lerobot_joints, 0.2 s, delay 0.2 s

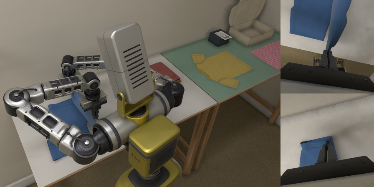R joints 91 0 -98 48 -94 78 -122, 599 -10 100, 21 -3 -98, -14 -99 0, 5. L joints 109 24 -92 127 107 -84 94, 275 40 182, 0 0 -100, -14 -99 0, 4. Torso joints 390. Base. Camera -475 472 1100, 54 -51 -67, -66 -75 4
{"right_j1.pos": 91.2, "right_j2.pos": 0.1, "right_j3.pos": -98.0, "right_j4.pos": 48.3, "right_j5.pos": -94.2, "right_j6.pos": 78.1, "right_j7.pos": -122.4, "right_grip.pos": 5, "left_j1.pos": 109.1, "left_j2.pos": 24.0, "left_j3.pos": -92.3, "left_j4.pos": 127.1, "left_j5.pos": 107.2, "left_j6.pos": -83.8, "left_j7.pos": 93.6, "left_grip.pos": 4, "t1.pos": 389.7, "forward.pos": 0.0, "left.pos": 0.0, "turn_left.pos": 0.0}

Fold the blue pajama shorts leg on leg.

{"right_j1.pos": 91.6, "right_j2.pos": 4.4, "right_j3.pos": -98.2, "right_j4.pos": 52.8, "right_j5.pos": -94.4, "right_j6.pos": 78.2, "right_j7.pos": -119.8, "right_grip.pos": 0, "left_j1.pos": 109.7, "left_j2.pos": 21.6, "left_j3.pos": -92.7, "left_j4.pos": 125.2, "left_j5.pos": 107.6, "left_j6.pos": -83.3, "left_j7.pos": 91.7, "left_grip.pos": 0, "t1.pos": 389.8, "forward.pos": 0.0, "left.pos": 0.0, "turn_left.pos": 2.6}
